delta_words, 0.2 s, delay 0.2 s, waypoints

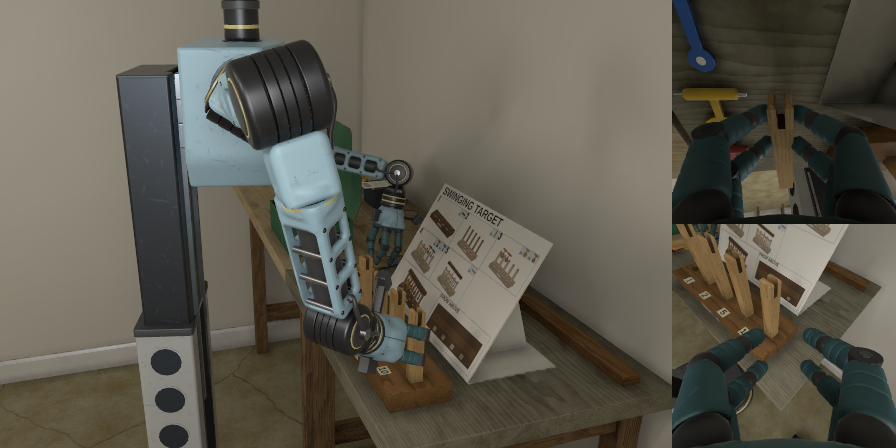R 101 499 851, 45 55 70, 87 -9 -49, 35, tips 19 -26 131, 19 26 131, -19 25 131, -19 -25 131. L 113 606 1456, -20 96 -21, 36 -12 -92, 16, tips 19 13 130, 19 -19 130, -19 -17 131, -19 15 130. Base. Camera 669, 0 33 94, 100 0 0

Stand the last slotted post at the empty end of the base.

R right 0 open 1t500500500i500500500m500501500r500499500 L left 103 up 56 near 26 tipnear 8 ccw 19 tipleft 17 close 15t500476487i500539476m500542471r500462474 B500500500
